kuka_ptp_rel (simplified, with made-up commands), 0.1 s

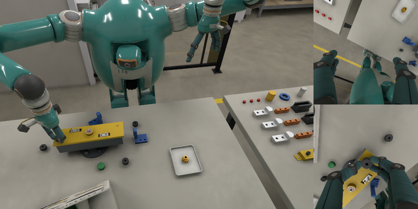R joints 86 79 -72 106 -84 84 7, 455 -304 955, 0 0 -100, -78 -62 0, 16, tips 0 -16 145, 12 17 146, -12 16 146. L joints 110 95 -60 128 -55 103 -1, 300 270 1152, 1 0 -100, 42 -91 1, 126, tips 0 75 145, 12 -74 147, -12 -74 147. Torso joints 470. Base. Camera 939 -50 1548, -69 15 -70, 20 98 2

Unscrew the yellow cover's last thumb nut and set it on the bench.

R: PTP_REL {A1 0.38, A2 0.27, A3 -0.71, A4 0.47, A5 -0.13, A6 -0.72, A7 -12.26}
R: GRIP(0.8)
R: SET_thumb({thumb_x 0.0, thumb_y -1.9, thumb_z 1.0})
R: SET_middle({middle_x 0.0, middle_y 0.3, middle_z 1.0})
L: PTP_REL {A1 -0.07, A2 0.00, A3 -0.04, A4 0.01, A5 -0.04, A6 -0.04, A7 -0.03}
